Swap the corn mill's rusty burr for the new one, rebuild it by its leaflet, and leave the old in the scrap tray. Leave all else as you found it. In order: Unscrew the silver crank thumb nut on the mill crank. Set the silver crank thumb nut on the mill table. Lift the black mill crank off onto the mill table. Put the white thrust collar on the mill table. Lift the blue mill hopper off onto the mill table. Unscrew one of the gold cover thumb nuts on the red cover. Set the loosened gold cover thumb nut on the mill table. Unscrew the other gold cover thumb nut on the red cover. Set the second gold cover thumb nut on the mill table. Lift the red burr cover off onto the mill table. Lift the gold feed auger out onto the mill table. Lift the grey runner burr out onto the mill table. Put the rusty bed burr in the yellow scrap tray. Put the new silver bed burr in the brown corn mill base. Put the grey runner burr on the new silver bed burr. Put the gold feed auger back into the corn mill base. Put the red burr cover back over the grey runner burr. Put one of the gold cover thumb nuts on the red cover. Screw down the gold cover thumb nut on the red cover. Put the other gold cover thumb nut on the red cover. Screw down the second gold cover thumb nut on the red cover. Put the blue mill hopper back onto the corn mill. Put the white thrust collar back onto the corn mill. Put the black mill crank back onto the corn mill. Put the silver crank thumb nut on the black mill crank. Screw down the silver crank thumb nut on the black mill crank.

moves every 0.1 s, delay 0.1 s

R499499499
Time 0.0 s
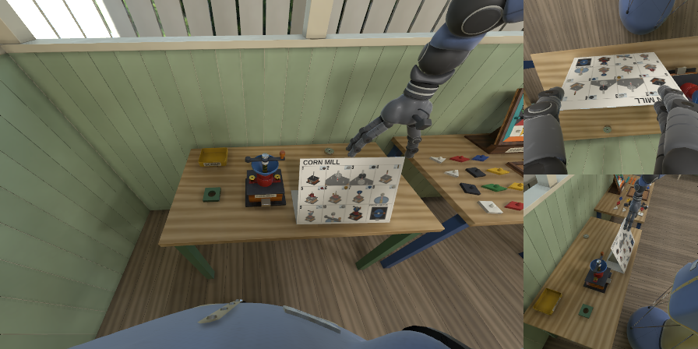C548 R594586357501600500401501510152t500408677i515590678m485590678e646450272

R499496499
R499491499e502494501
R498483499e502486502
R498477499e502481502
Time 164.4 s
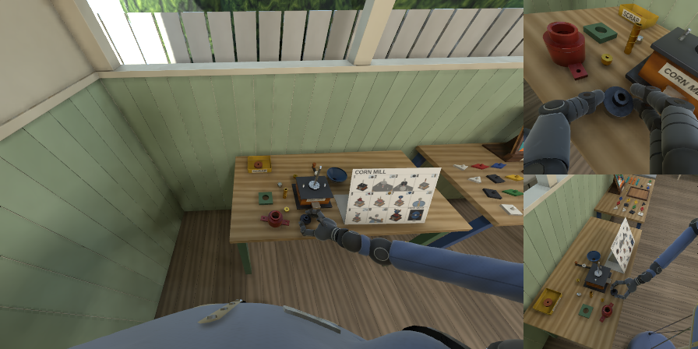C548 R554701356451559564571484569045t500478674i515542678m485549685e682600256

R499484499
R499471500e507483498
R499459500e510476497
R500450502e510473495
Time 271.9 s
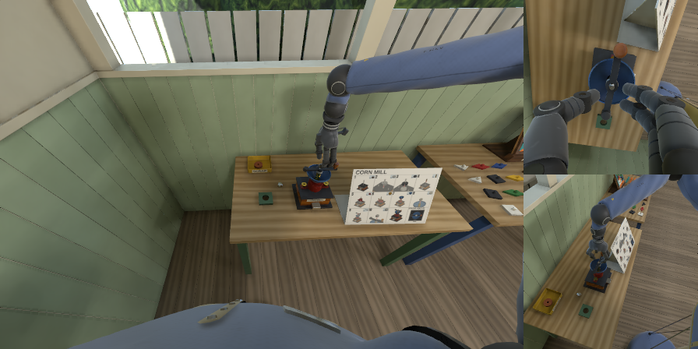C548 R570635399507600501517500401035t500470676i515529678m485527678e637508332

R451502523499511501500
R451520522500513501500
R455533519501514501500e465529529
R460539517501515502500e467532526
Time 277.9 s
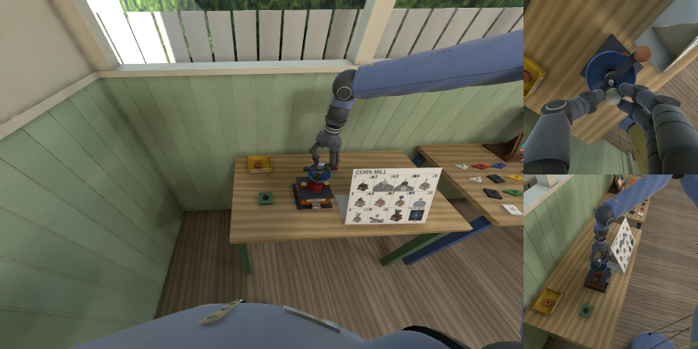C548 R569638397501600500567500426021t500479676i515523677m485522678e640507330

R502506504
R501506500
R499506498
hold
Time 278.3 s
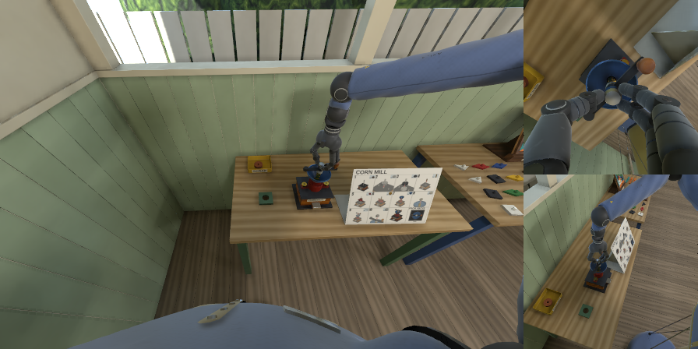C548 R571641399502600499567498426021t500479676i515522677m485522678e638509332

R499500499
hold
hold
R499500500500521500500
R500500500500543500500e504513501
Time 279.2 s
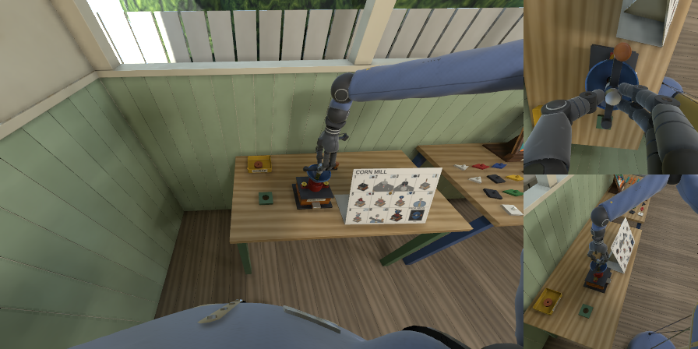C548 R571642400501600498505498400020t500479676i515522677m485522678e641515332

R500499498499550500500
R500499498500550500500e507515498
R500500498500549500500
R499499498500549500500
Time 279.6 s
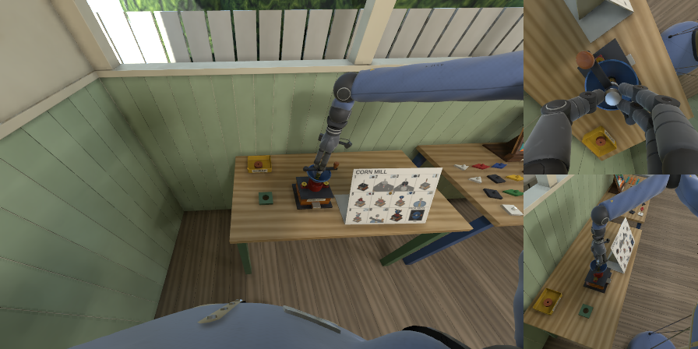C548 R572642399499600498436498423020t500479676i515522677m485522678e644520330

R499499497500549500500e507513497
R499500497500549500500
R498499498500549500500
R498499498500549501500e506513497
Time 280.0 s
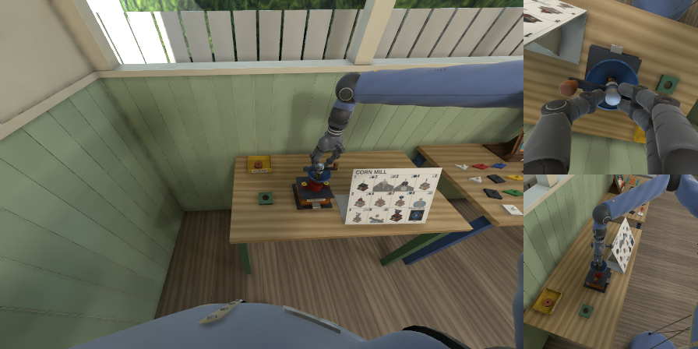C548 R572642399499600499401498486020t500479676i515522677m485522678e647526329

R498499498500548501500
R498499498500547501500e504512498
R497499498500547500500
R497499498500547500500e503511499
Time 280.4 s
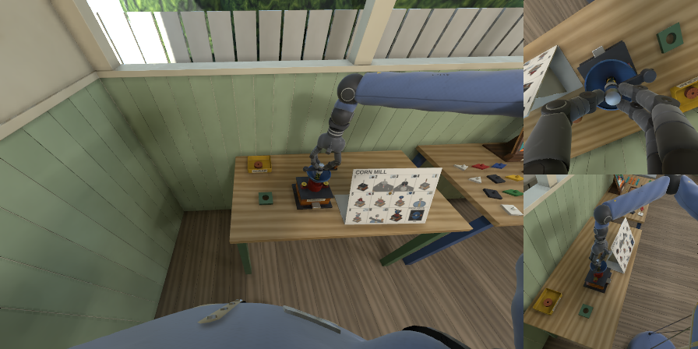C548 R572642398498600500416498555020t500479676i515522677m485522678e650530328

R497499498500546501500
R497499499500546501500e502508499
R497498499500545500500
R497496499500529500500e499501501
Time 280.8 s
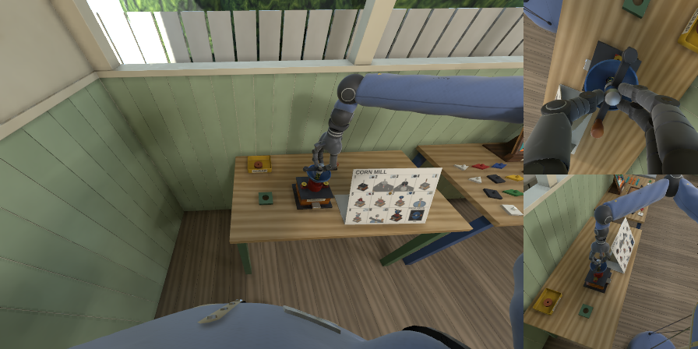C548 R571642398498600502471498596020t500478676i515522677m485522678e651533328

R498494499e500492499
R498493499
R498494499501500500500
hold
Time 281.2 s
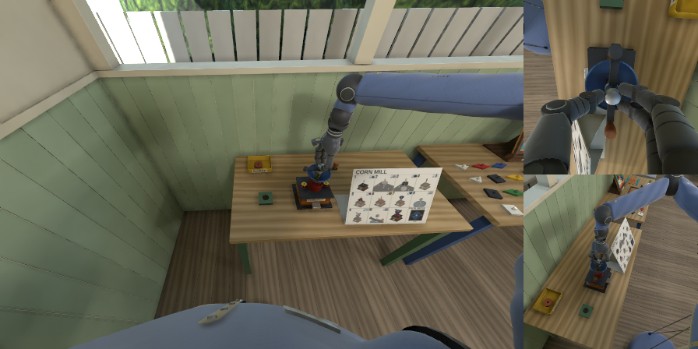C548 R571642397499600502496498600021t500478676i515522678m485522678e650532328

hold
R499497500499501499500t500507498i500495499m500494498e495496504
R500499500498501499500t500501500i500499500m500499500e493492505
R500499501498501499500t500499500i500501500m500501500e494491504
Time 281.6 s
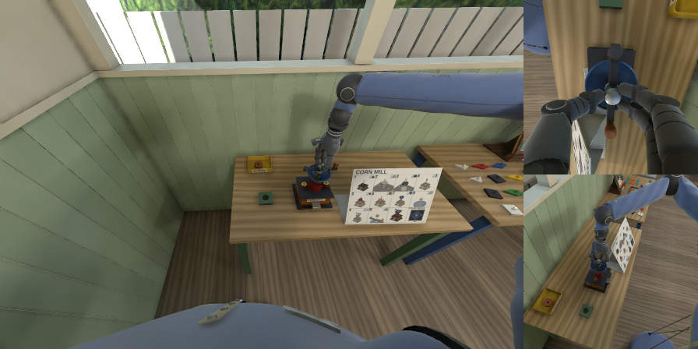C548 R571642397499600502497498600021t500478676i515522678m485522678e649531328

R499500501t500498500i500503500m500503500e494493504
R494501500t500497499i500505500m500504500e494492504
R487500499t500494499i500507500m500507500e491490506
R479499499t500494499i500505500m500505500e486490510
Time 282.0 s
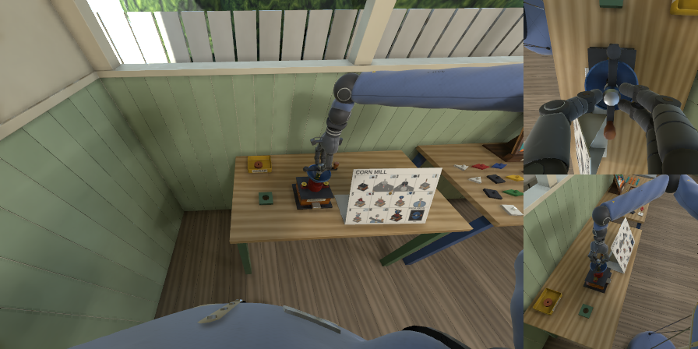C548 R571642398500600500498500600027t500474677i515525678m485524678e647526330

R475498497t500496500e485492511
R480498489
R491498482
R509498485
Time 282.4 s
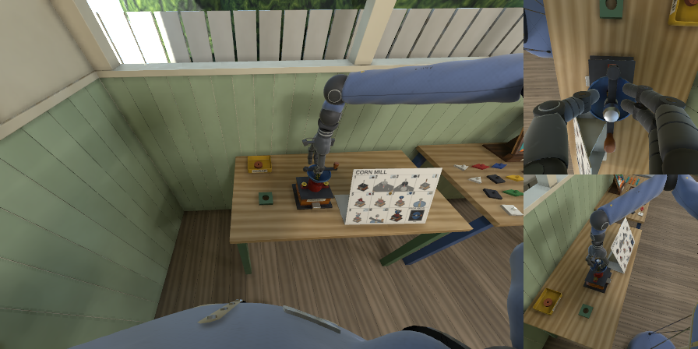C548 R562642397500600500498500600038t500469676i515529678m485529678e641523334

R523498493
R531499498500500500500
R534500498m500488498e519500483
R531499498m500484497
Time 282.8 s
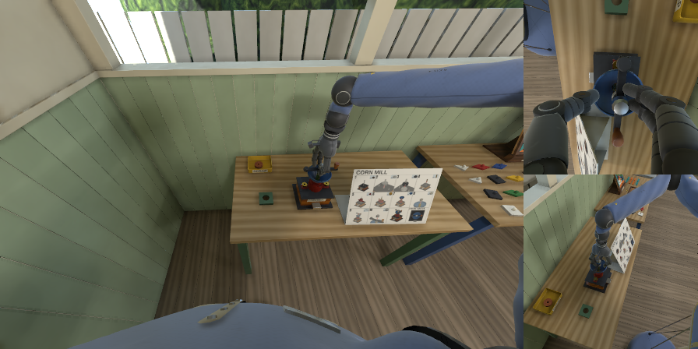C548 R569642393500600500497500600044t500469676i515529678m485542680e648524328

R529498502i500493499m500487497
R516498517i500486497m500497499
R498498532i500487498m500502501
R484499526i500496499e476501522
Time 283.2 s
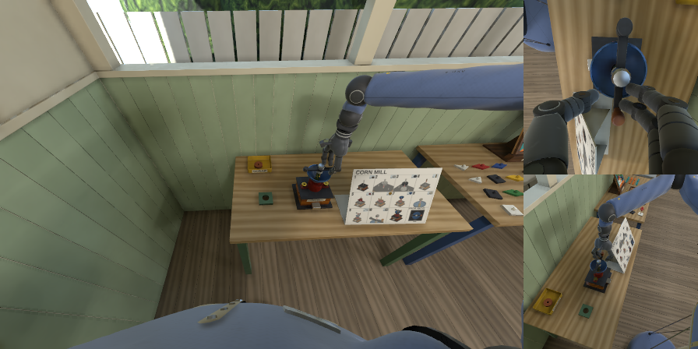C548 R580642397499600500498500600037t500469676i515532678m485526677e651523325

R478500512i500500501m500503501e483500515
R477498501i500502500e487501511
R473497499t500505500i500502501e489503510
R471498500t500511499e486503512
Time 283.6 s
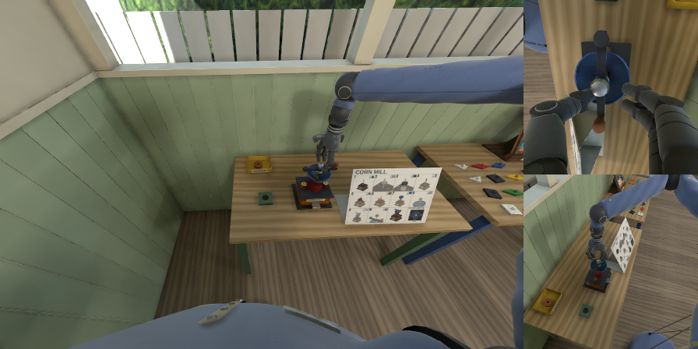C548 R573642403500600499497501600046t500460678i515528678m485529678e644523331

R473498498t500514498i500501500
R479498482t500513497
R488498465t500504499
R506498470t500498500e517500486
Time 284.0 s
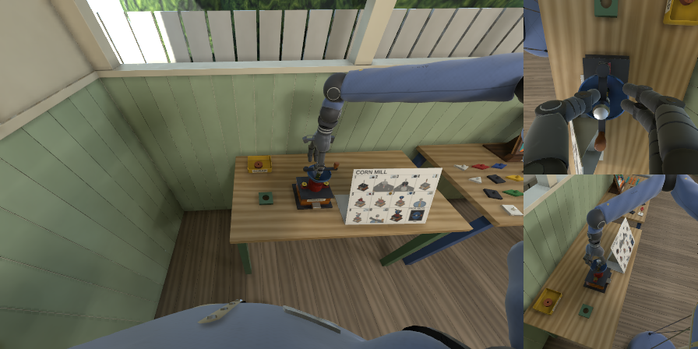C548 R563642400500600500498500600035t500472676i515529678m485529678e641523334

R522498487t500496501
R530498497
R533500499m500488497
R531499499m500483497
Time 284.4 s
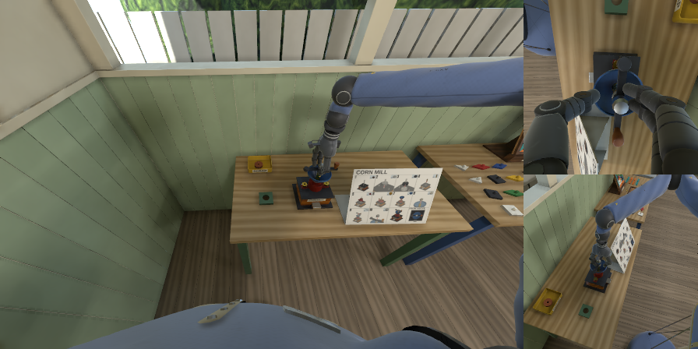C548 R569642394500600501497499600044t500470677i515529678m485543680e648523328

R530499502i500493499m500486497
R516500517i500486498m500496500e496500504
R499499531i500486498m500502501
R484498526i500496499
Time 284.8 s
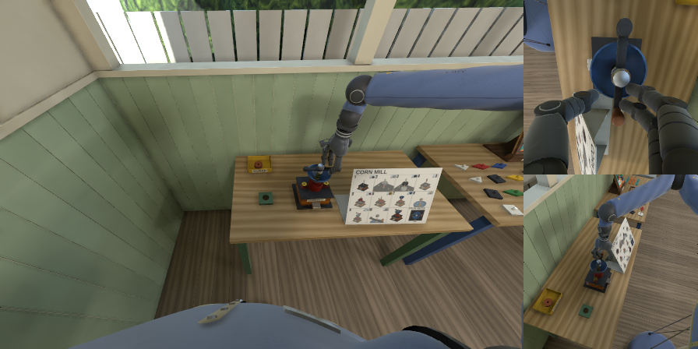C548 R580642395499600500498500600038t500469677i515534679m485526677e652523325

R478499511i500501500
R477498501
R473498499
R472499501t500510498e485500512
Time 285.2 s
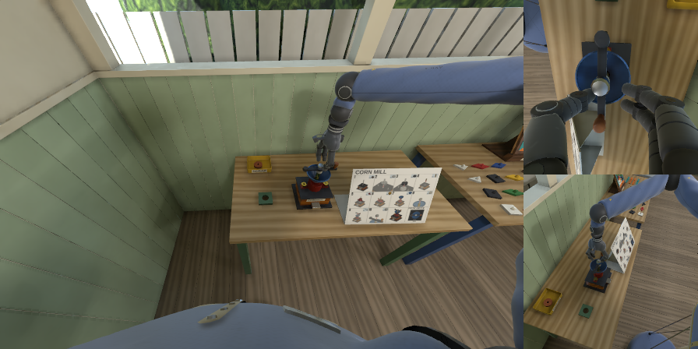C548 R573642403500600499497501600045t500461678i515528678m485529678e644523331

R473499499t500513498
R479499482t500513497
R488498465t500505499
R506497470t500499500
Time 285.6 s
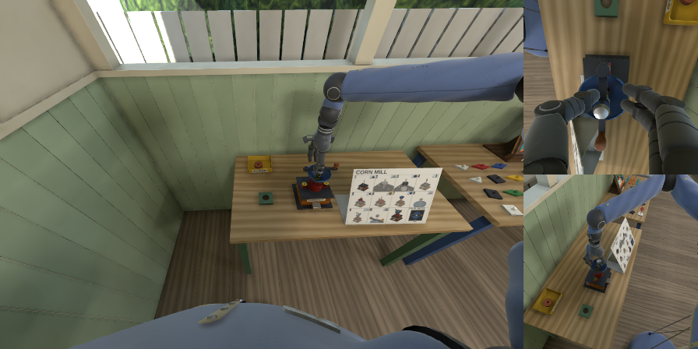C548 R563642400500600500498500600035t500471676i515529678m485529678e641523334

R522497486t500496501
R530499497e517499485
R533501499m500487497
R531500499m500482496
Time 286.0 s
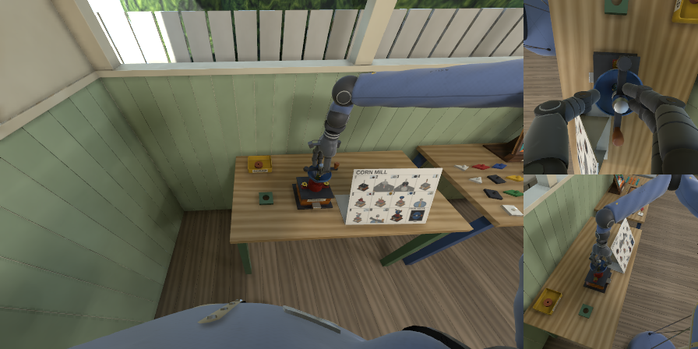C548 R569642394500600501497499600044t500470676i515529678m485543680e648523328

R530501501m500485496
R517501516i500487498m500496499
R499500531i500486498m500502501
R484499527i500495500m500504502e476499522
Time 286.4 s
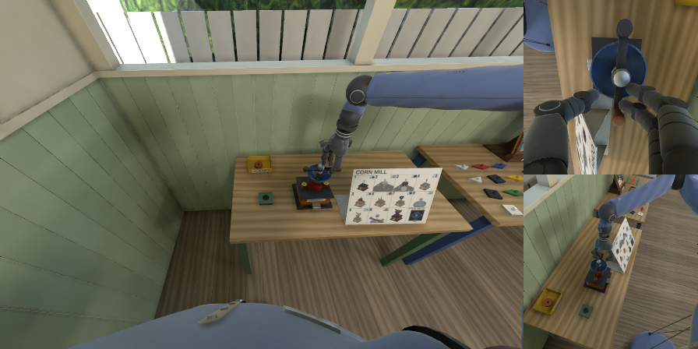C548 R580642395499600500498500600038t500469677i515535679m485525676e652524324

R477499512i500500501
R477498501i500502500
R473498499t500505499i500502500m500501500
R472499501t500511498
